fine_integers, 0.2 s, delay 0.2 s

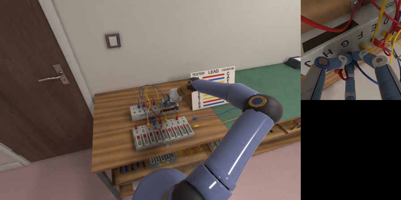R 608 -131 886, 44 41 -80, 57 56 60, 4, tips 0 -6 143, 11 4 146, -11 5 146. Base. Head -15 44. Camera 21 129 1508, 69 -19 -69, -26 -97 0
60825,-13058,88552,10809,25319,8385,395,0,-575,14330,1136,366,14551,-1137,452,14605,0,0,0,-2640,7665

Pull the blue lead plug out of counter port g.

60786,-13109,90555,10810,25320,8385,1815,0,1022,13298,-1612,-891,12512,1841,-1056,12321,-3,4,0,-2640,7665
